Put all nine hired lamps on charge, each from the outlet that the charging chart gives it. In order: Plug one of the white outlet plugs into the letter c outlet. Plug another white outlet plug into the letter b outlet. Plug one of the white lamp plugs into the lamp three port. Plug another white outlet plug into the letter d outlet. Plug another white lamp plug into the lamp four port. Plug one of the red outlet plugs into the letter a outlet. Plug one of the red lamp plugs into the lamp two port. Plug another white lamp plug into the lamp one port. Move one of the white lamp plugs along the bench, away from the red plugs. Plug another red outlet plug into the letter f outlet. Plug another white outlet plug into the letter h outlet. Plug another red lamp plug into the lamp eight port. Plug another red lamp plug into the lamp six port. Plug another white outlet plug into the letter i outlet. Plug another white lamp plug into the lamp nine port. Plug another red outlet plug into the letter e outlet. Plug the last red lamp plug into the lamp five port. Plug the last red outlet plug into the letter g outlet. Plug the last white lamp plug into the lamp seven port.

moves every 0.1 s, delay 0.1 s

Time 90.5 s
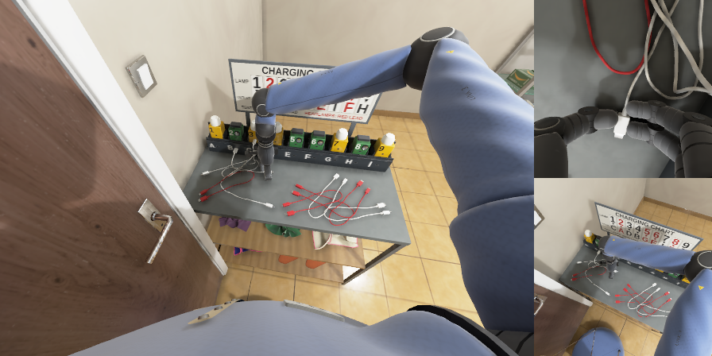C551 R499675400500600500486500599009t500482656i515513657m485516658e592542372

R499473496501482500500t500510495i500493498m500489496
R500473496501469500500t500511495i500492497e500474498
R501474496500461500500t500512494m500488495e500470497
R504477497499458500500t500512494i500491496e502473496
R510485500499457500500e507479495
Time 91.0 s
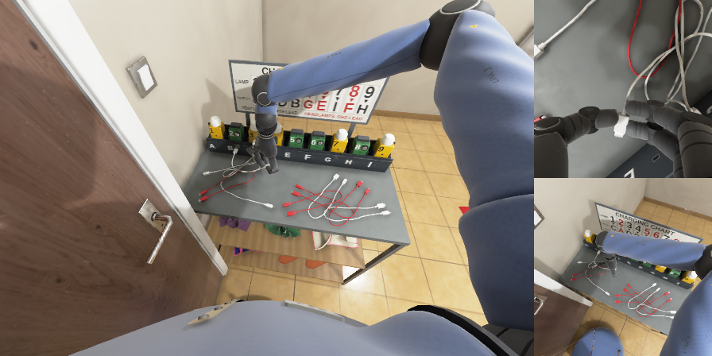C551 R500662399499600501435499576008t500483657i515512658m485515660e593529370

R515492504500458500500e508483495
R513502511500460501500e504491497
R509509517499464500500e498497500
R505514521499475500500e493505503
R503514522500485500500e491508504
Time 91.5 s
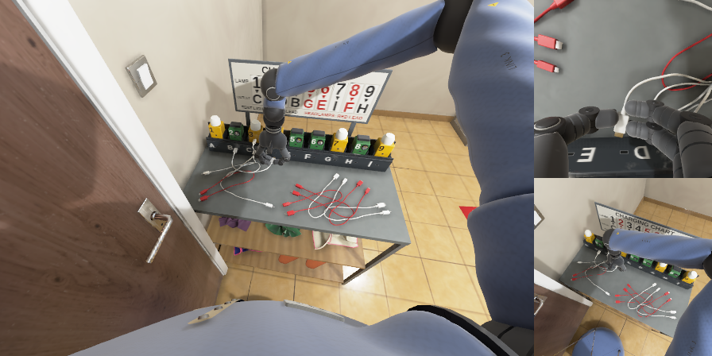C551 R506664406498600499402498519008t500483657i515512659m485515660e593523369

R503511519
R502505514
R501501507501500500500
hold
hold
